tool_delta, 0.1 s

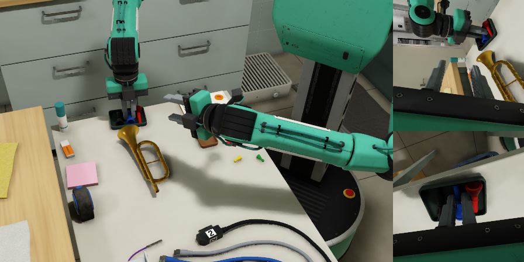R -158 944 1067, 3 100 -9, 97 0 23, 11. L -30 785 915, -72 33 61, 24 94 -23, 44. Camera 963, 3 68 73, 100 -4 0

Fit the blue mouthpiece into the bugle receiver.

R499501490500500500489 L500500500500500500500
